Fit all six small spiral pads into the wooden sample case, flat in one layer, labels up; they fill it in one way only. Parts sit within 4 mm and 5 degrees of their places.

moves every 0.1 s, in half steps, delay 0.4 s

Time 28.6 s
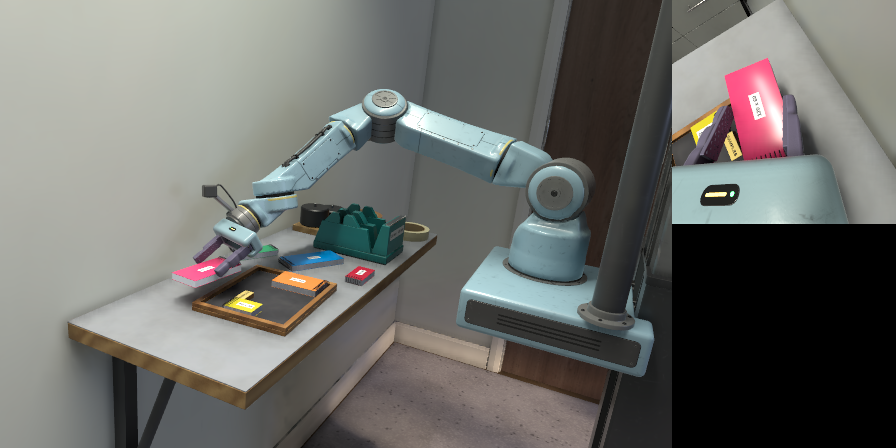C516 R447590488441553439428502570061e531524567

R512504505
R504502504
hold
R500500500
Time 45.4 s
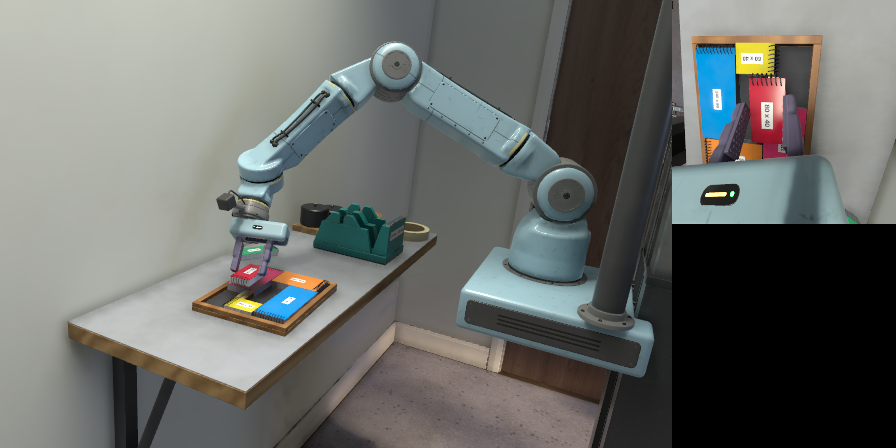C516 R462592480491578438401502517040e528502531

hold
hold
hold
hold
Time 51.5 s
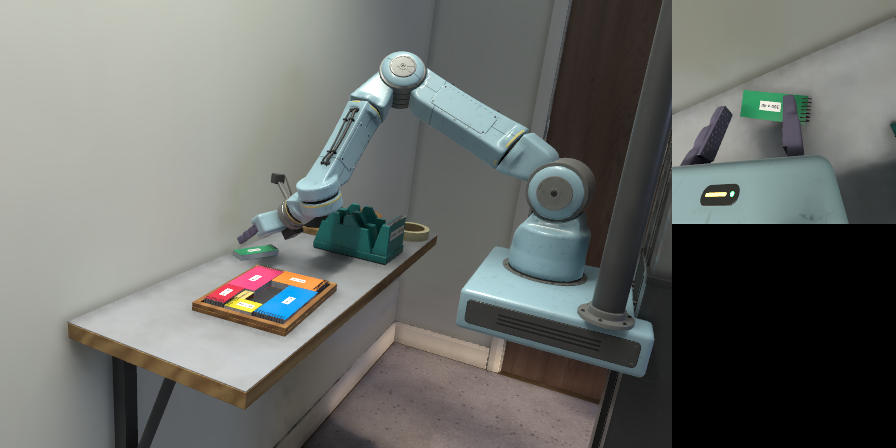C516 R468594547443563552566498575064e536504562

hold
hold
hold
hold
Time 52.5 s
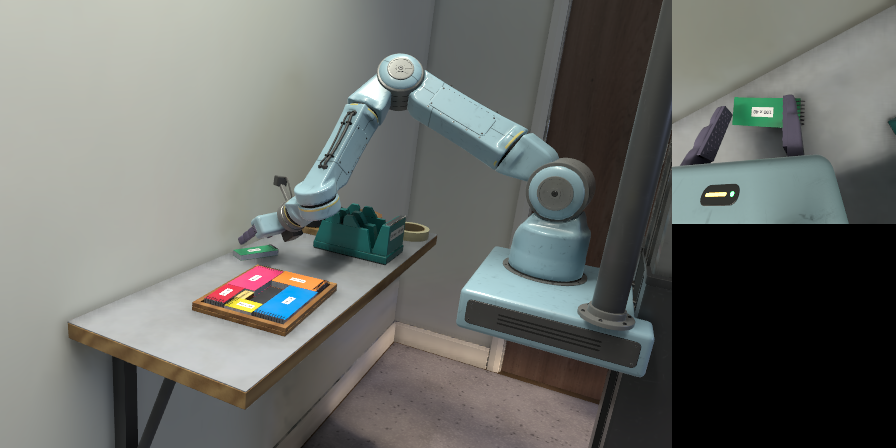C516 R469597548445563555570498572064e535505561

R497506495
R495506485499500498500
R490506471
R487506462
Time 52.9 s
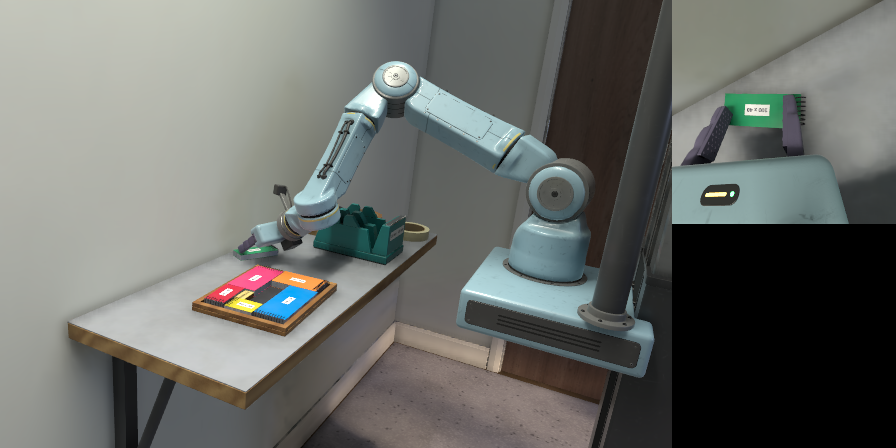C516 R469601548445562555570499572064e534509562

R486506454e482514473
R486506454
R485506456
R486506455
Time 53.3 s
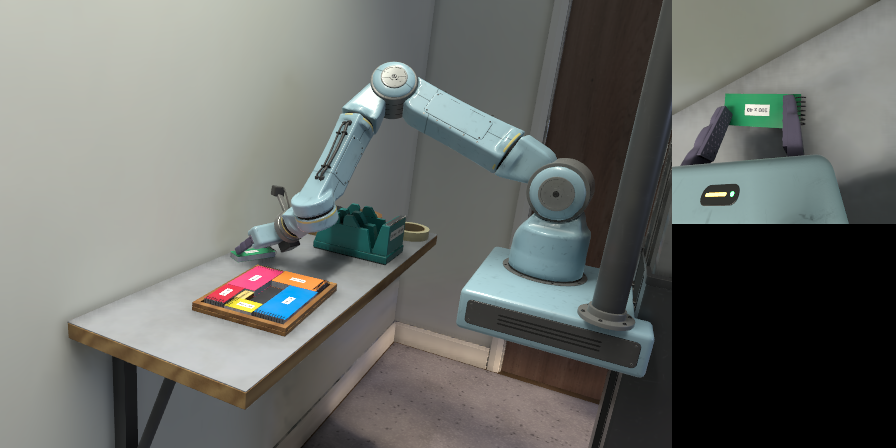C516 R467601544445562555570499571064e532510559

R489506465
R492506475
hold
hold
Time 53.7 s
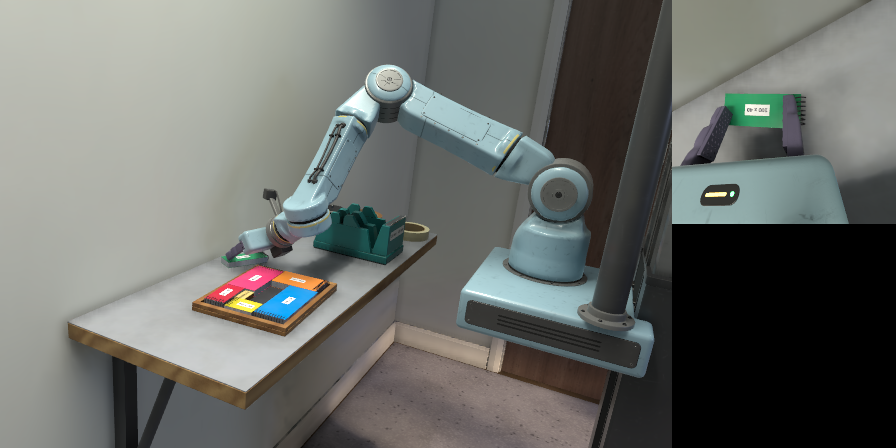C516 R464601535445562555570498571064e529512553

hold
R499494498
R502484499
R500480500500498500500e508488512
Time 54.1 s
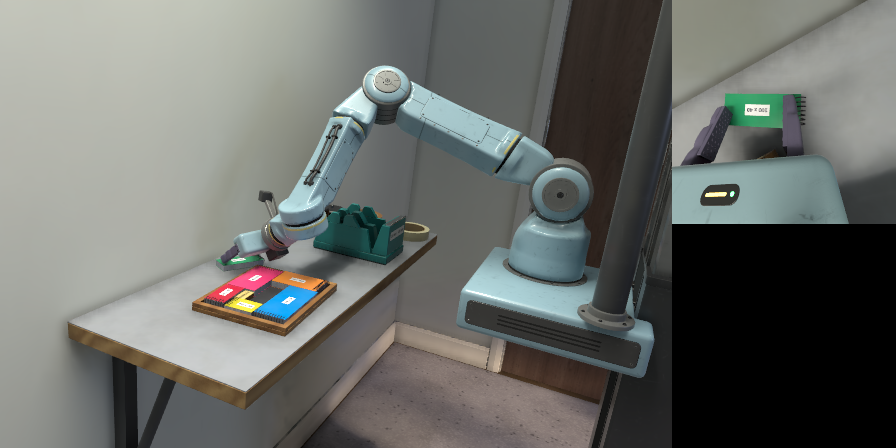C516 R463601531445562555570498571064e527512549

R498486501500494500484
R496492502499484498500
R496490500498474496500
R495490503498468496500
R495490503498466496500
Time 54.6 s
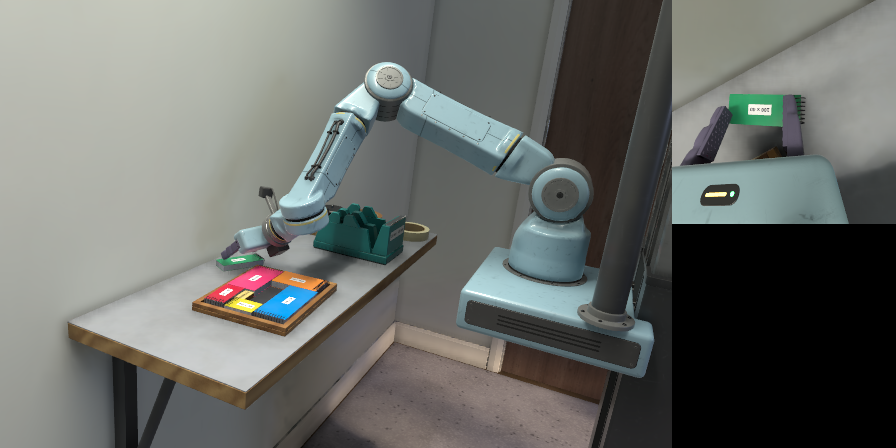C516 R463598531445563555569498572064e528510549

R495492503500464496500e524494544
R494496501500464496500
R494500501498464496500
R496500500498464496500
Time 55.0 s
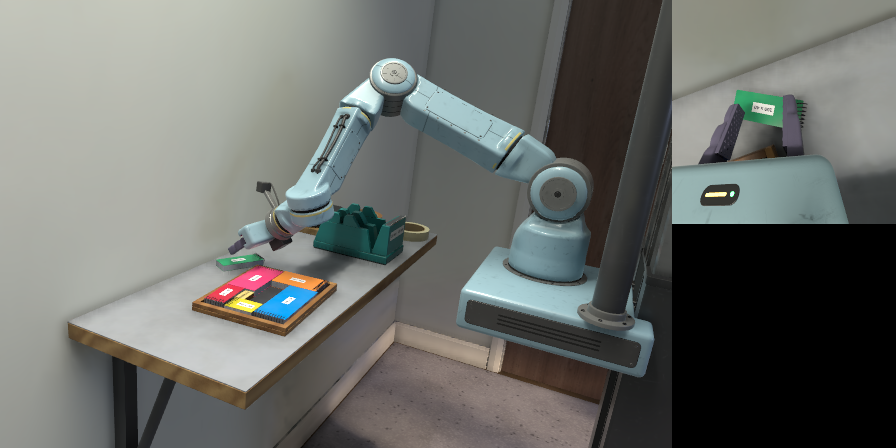C516 R462596531437564544556498583048e531508555

R496502502498464496500
R495502503498464496500e522510545
R496502502498464496500
R496500502498464496500
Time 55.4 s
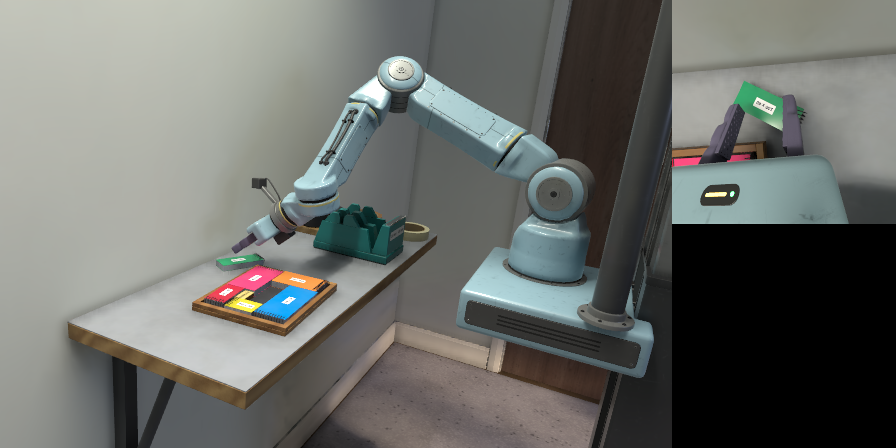C516 R461595531429566525531497595048e536506564

R496500502498462496500
R497500504500462496500
R499502503500464496500
R497502499498464496500
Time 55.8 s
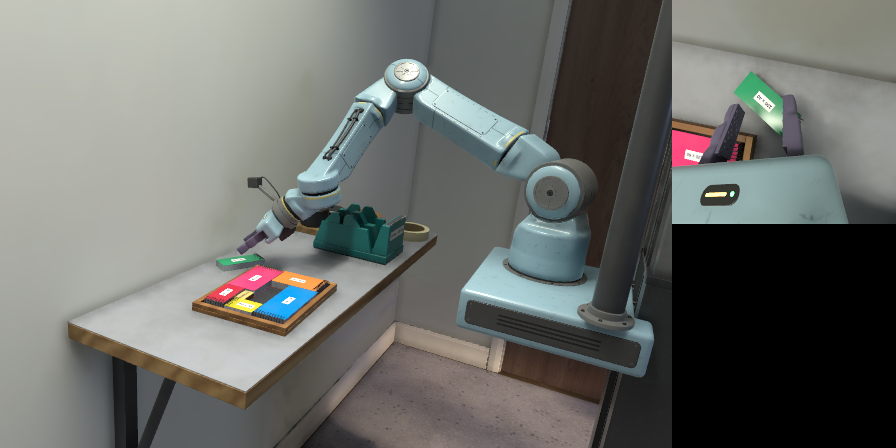C516 R460595531427568504504498600048e541508573

R497504504497464495500e506494504
R499502503499464494500
R500502500500466496500
R500500500498468496500
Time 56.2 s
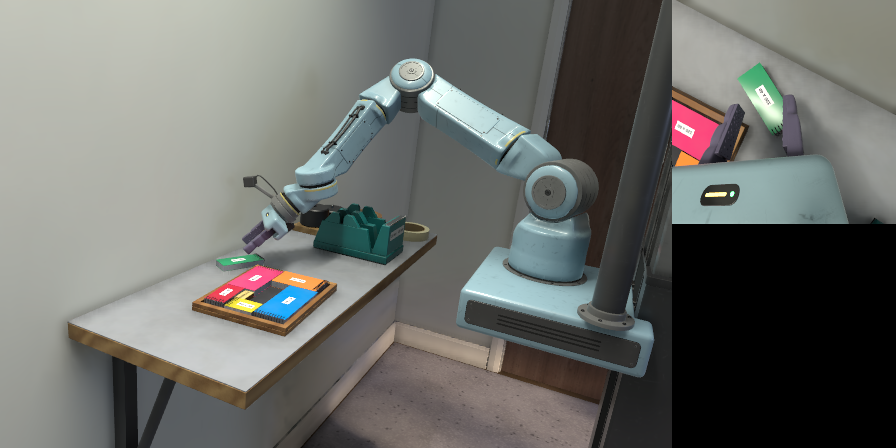C516 R459595531430570484476499597048e545507577

R498500501499478498500
R498500501500490500500
R499500498500496500500
R500500500499498498500
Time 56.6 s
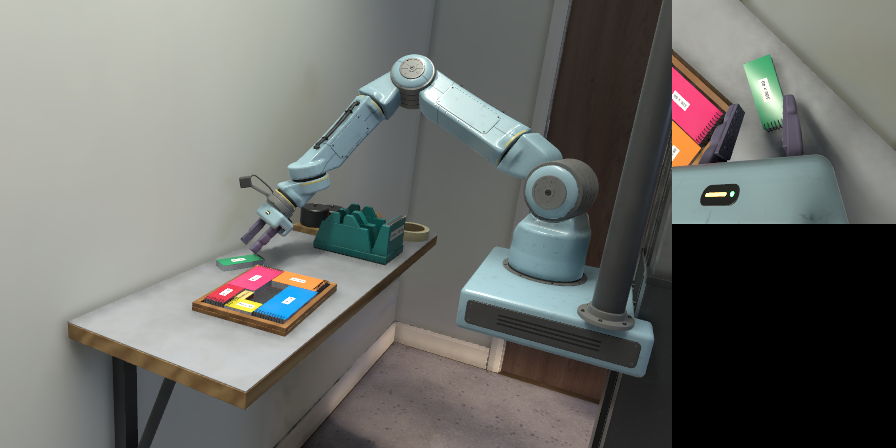C516 R459595532439572466451501587048e545504575

hold
hold
hold
hold
